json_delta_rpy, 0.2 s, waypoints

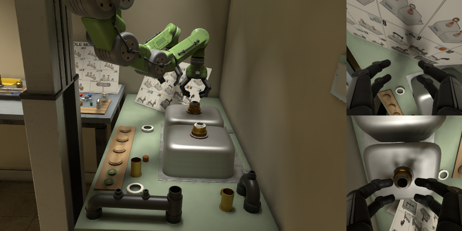R 421 229 198, 0 0 -100, -100 1 0, 40, tips 18 -28 131, 18 28 130, -18 27 131, -18 -28 130. L 311 496 185, 0 0 -100, 94 -33 0, 58, tips 18 37 146, 18 -37 146, -18 -37 146, -18 37 146. Base. Camera 280 -1053 637, 4 92 -38, 100 -2 5

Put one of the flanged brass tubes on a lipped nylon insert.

{"right": {"position": {"x": -0.2, "y": 0.1, "z": -0.2}, "grip": 0.50, "thumb": {"thumb_x": 0.0, "thumb_y": -18.0, "thumb_z": 13.0}, "index": {"index_x": 0.0, "index_y": 19.0, "index_z": 14.0}, "middle": {"middle_x": 0.0, "middle_y": 20.0, "middle_z": 14.0}, "ring": {"ring_x": 0.0, "ring_y": -19.0, "ring_z": 14.0}}, "left": {"rotation": {"roll": 0.0, "pitch": -0.1, "yaw": 0.0}, "thumb": {"thumb_x": 0.5, "thumb_y": 0.3, "thumb_z": 0.0}, "index": {"index_x": 0.0, "index_y": 0.1, "index_z": 0.0}, "middle": {"middle_x": 0.0, "middle_y": -0.6, "middle_z": 0.0}, "ring": {"ring_x": 0.0, "ring_y": 0.1, "ring_z": 0.0}}, "base": {"forward": -0.1, "left": 0.0, "turn_left": 0.0}}
